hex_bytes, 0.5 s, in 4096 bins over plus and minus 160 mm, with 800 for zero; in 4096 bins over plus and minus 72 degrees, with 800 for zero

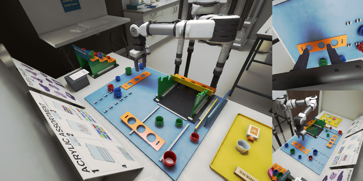R -12 430 704, -1 100 2, -73 1 -68, 50. Base. Camera 554, -6 66 75, 100 9 0

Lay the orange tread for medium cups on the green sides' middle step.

67F99CA997FD81E80B8B9800800800
